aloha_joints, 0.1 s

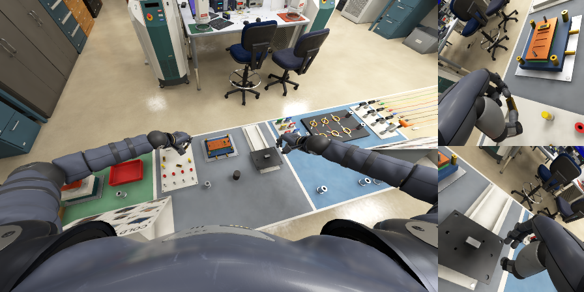R joints 37 67 -71 104 34 -36 47, 488 -317 98, 0 0 -100, 98 21 0, 23, tips 15 28 124, 24 66 126, 6 66 125, -10 40 66, -21 39 59. L joints 45 48 -78 98 37 -39 32, 510 172 72, -1 1 -100, -85 52 1, 14, tips 17 -26 107, 17 -66 108, 7 -44 65, -10 -41 58, -22 -41 53. Torso joints 889. Base. Head 0 59. Camera 118 1 735, 52 0 -85, -1 -100 0
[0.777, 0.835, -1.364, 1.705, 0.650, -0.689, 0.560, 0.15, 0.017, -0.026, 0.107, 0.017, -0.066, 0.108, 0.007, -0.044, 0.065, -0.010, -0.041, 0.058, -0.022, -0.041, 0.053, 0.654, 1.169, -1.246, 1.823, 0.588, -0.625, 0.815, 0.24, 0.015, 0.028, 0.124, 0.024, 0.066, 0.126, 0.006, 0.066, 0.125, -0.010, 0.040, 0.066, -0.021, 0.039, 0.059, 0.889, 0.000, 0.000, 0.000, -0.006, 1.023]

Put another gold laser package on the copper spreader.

[0.769, 0.740, -1.310, 1.742, 0.510, -0.893, 0.789, 0.00, 0.017, -0.034, 0.104, 0.019, -0.057, 0.104, 0.007, -0.045, 0.063, -0.010, -0.042, 0.056, -0.021, -0.042, 0.051, 0.656, 1.170, -1.246, 1.823, 0.591, -0.626, 0.813, 0.24, 0.014, 0.028, 0.124, 0.024, 0.065, 0.125, 0.006, 0.066, 0.125, -0.010, 0.040, 0.066, -0.021, 0.039, 0.059, 0.888, 0.000, 0.000, 0.000, -0.006, 1.023]
